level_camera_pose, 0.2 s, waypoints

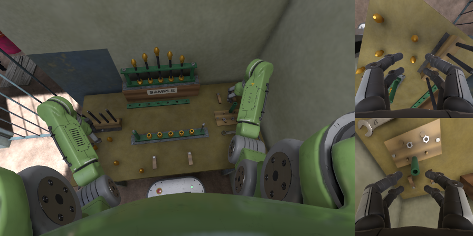R 314 726 458, 3 99 14, -98 0 18, 47, tips 19 -31 146, 18 32 146, -18 31 146, -18 -31 146. L -391 715 248, 0 100 0, -57 0 82, 46, tips 18 31 147, 18 -31 147, -18 -30 147, -18 30 147. Base. Camera 844, 0 90 43, 100 0 0
R578681365503599514402500518047t500500500i500500500m500500500r500500500 L402679312500600500443500582046t500500500i500500500m500500500r500500500 B500500500

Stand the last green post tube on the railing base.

Rr500501500 L402679312500600500443500582045t500501500
